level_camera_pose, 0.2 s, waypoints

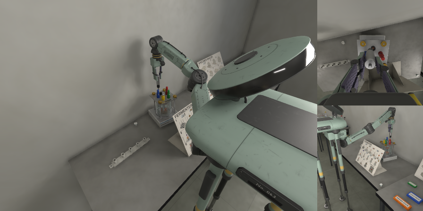R -26 501 987, 0 100 -1, 86 0 51, 26. Base. Camera 862, -3 61 79, 100 4 0
R493625497500600499586500551026 B500500500

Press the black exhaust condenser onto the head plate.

R497628497500600500586500551012
